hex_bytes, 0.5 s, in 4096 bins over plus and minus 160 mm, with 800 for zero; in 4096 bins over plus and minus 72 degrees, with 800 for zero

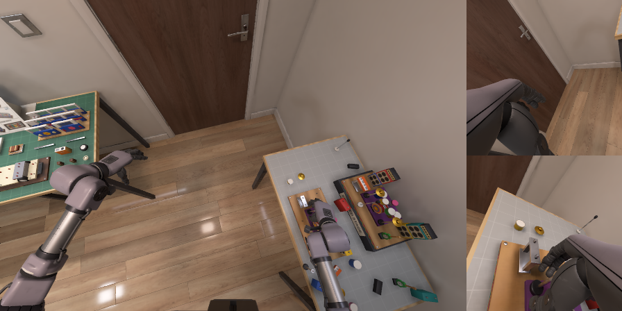R 362 858 56, 0 100 0, 26 0 97, 39, tips 15 19 125, 23 74 126, 5 74 126, -11 40 66, -27 37 60. L -392 677 204, 0 100 0, -38 0 -93, 96, tips 15 12 123, 26 -105 124, 5 -106 125, -16 -106 122, -40 -102 103. Base. Head 0 69. Camera 1707, 0 93 36, 100 0 0

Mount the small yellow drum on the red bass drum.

8408454498008008009217FE7F48007FD80D7FE800800800800800800800800800800800800800800800000800800800800800800800800800800800800800800800800800800800800
